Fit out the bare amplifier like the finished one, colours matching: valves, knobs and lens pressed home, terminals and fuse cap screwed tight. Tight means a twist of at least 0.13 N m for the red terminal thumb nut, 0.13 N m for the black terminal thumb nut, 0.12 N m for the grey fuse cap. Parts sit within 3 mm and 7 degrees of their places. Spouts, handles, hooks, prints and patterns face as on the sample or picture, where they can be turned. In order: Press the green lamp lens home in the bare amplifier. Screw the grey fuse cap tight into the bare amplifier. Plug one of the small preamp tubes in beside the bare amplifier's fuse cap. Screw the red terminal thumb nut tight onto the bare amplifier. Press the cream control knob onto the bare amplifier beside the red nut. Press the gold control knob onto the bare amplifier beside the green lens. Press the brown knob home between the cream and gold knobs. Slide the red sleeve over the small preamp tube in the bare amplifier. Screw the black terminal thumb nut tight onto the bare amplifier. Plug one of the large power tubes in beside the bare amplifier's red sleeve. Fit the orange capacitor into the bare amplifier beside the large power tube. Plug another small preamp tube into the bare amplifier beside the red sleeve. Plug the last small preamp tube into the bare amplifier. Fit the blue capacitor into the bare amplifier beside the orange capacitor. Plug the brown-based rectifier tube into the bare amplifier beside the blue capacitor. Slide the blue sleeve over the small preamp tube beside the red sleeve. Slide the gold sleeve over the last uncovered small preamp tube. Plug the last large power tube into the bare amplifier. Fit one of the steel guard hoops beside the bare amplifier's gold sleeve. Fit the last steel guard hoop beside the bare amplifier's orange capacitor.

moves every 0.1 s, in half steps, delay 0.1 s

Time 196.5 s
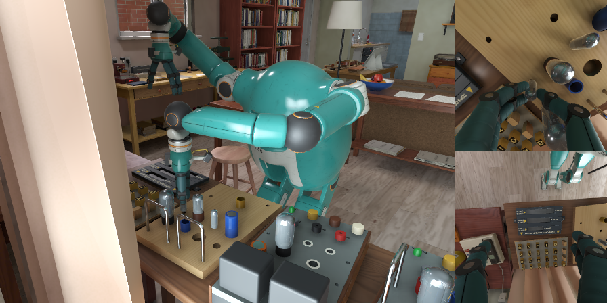C521 R444551531500600500575500433126t500425646i512574647m488574647e447507604 L468609453500600506510506401008t500514644i512489646m488489646e540555430

L515410493500502500500t500470482i500523488
L531410483500504500500m500524488
L554428466500508500500i500523488
L575452451502510500500
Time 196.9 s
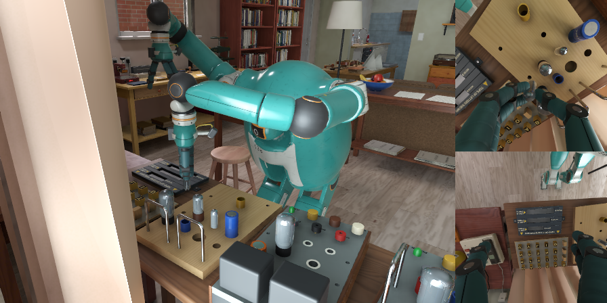C521 R444551531500600500575500433126t500425646i512574647m488574647e447507604 L475591449500600506507506400006t500513644i512490646m488489646e546546426

L588472444502510500500
L592484443500512498500
L592490443500512498500
L592492441500512498500
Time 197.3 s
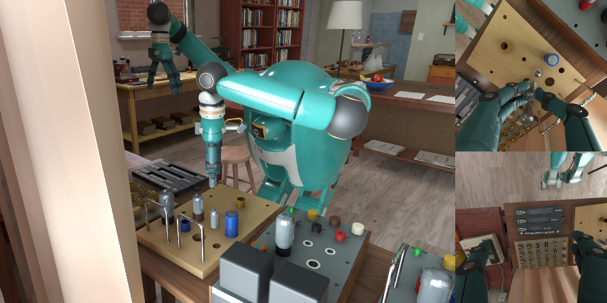C521 R444551531500600500575500433126t500425646i512574647m488574647e447507604 L492587438500600506499506400006t500513644i512490646m488489646e560545419

L594492441500512498500
L594492443500512500500
L592492443500512500500e594488492
L592494441500512498500e592486499
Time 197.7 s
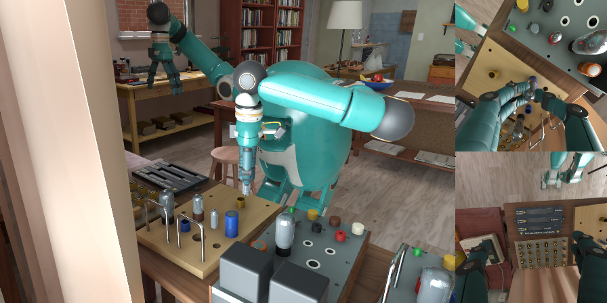C521 R444551531500600500575500433126t500425646i512574647m488574647e447507604 L512585425501600506490506401006t500513644i512490646m488489646e582544413

L592502441502512498500e593490505
L590510444502510500500
L587528447500510500500
L581546450500510498500
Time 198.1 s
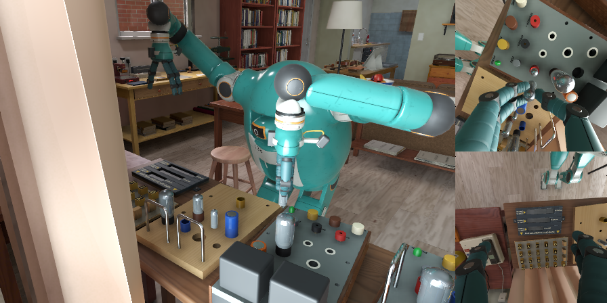C521 R444551531500600500575500433126t500425646i512574647m488574647e447507604 L532586412501600507482507402006t500513644i512490646m488489646e602542414

L559562463500508498500
L536566476500506498500
L518554488498504500500
L507534494
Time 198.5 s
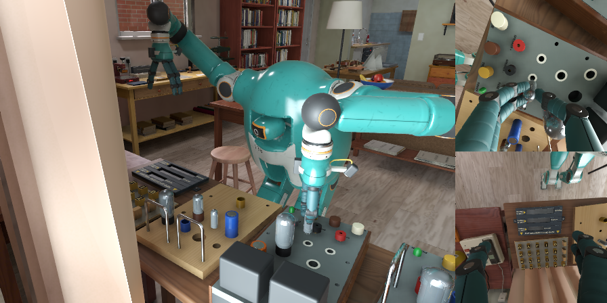C521 R444551531500600500575500433126t500425646i512574647m488574647e447507604 L544600405502600506476507403006t500513644i512490646m488489646e616545417

L502516500
hold
hold
hold
L498500500504500499500
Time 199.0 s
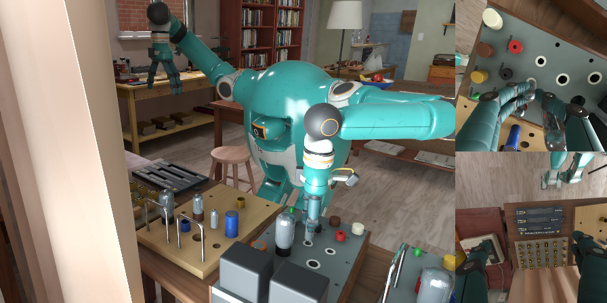C521 R444551531500600500575500433126t500425646i512574647m488574647e447507604 L544602405502600506476506403006t500513644i512490646m488489646e617545417

L498502500508500498500
L498506498506500499500t500472484m500525487
L500510498
L500512500
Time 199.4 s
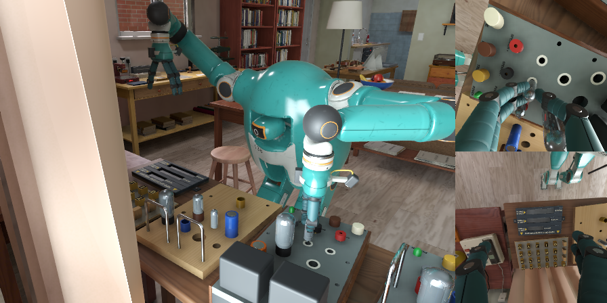C521 R444551531500600500575500433126t500425646i512574647m488574647e447507604 L544603405503600510476510403006t500513644i512490646m488489646e615546417

L500510500
L500510500
L500512500
L500512500
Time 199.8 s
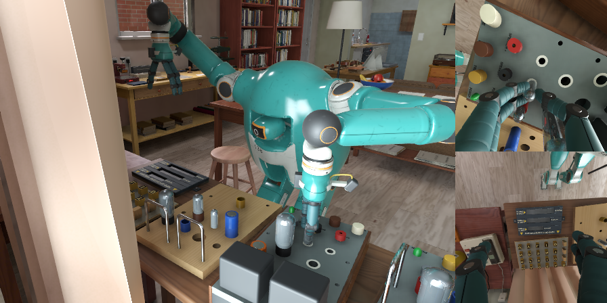C521 R444551531500600500575500433126t500425646i512574647m488574647e447507604 L544605405503600509476510403006t500513644i512490646m488489646e615547417

L500512500
L500518500
L500522500
L500526500t500472483m500524488
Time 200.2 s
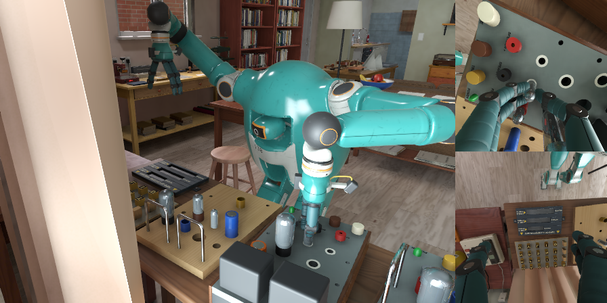C521 R444551531500600500575500433126t500425646i512574647m488574647e447506604 L544606405502600509476509403006t500512643i512490645m488489645e615547417

L500530500
L500534500
L500502498500500500500
L500502500502500498500
